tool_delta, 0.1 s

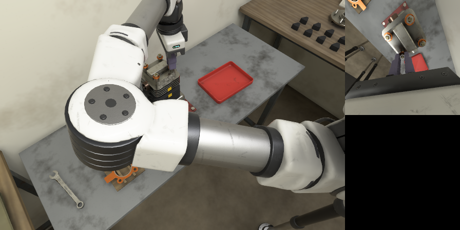R -24 480 499, 0 100 1, -30 -1 95, 12. Base. Camera 1458, -4 84 55, 100 4 0

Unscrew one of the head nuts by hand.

R499500499500500455515 B500500500
